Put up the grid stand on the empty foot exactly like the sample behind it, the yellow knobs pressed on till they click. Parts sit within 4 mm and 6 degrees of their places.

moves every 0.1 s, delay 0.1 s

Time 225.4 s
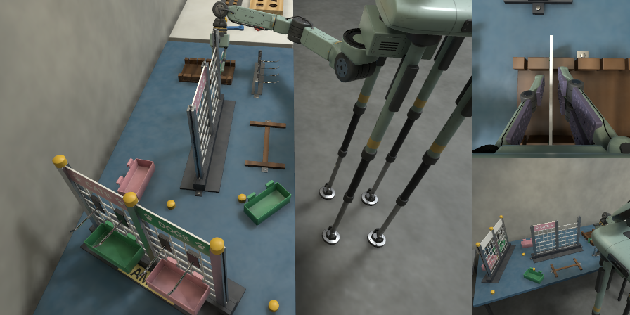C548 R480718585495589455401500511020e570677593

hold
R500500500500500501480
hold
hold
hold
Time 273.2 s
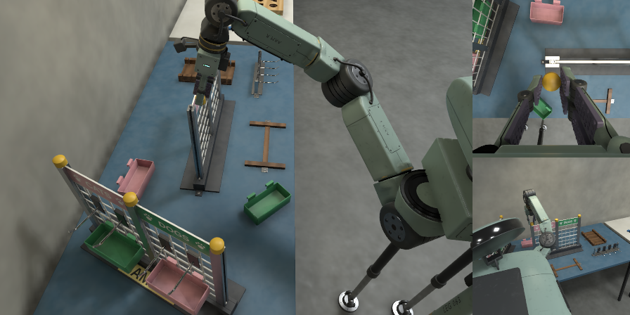C548 R476633425475597503512500599026e568622421

R498501500
R493503501
R486504502
R483505503
R484505502
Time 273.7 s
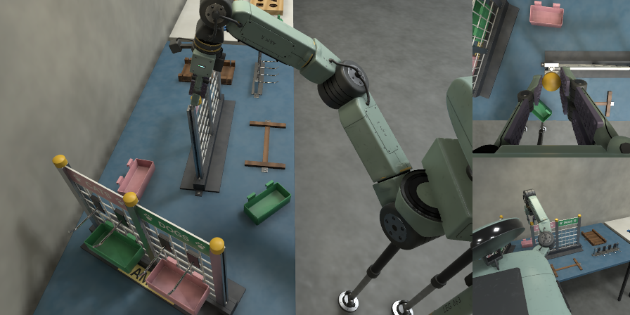C548 R472634426475597503512500599026e565622420

R490505502
R496505501
R500504500500500501500
R501504500
R500504500
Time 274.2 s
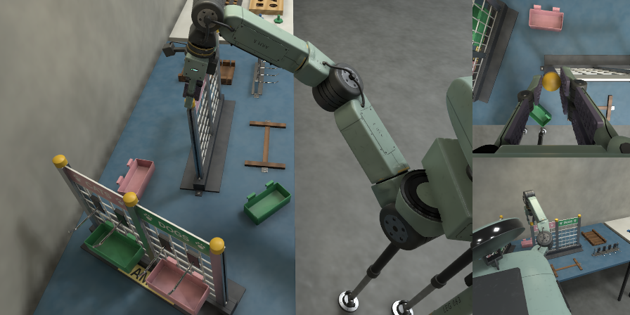C548 R468637427474596504512500599026e562623418

R500504500
hold
hold
hold
R500502500
R500505500
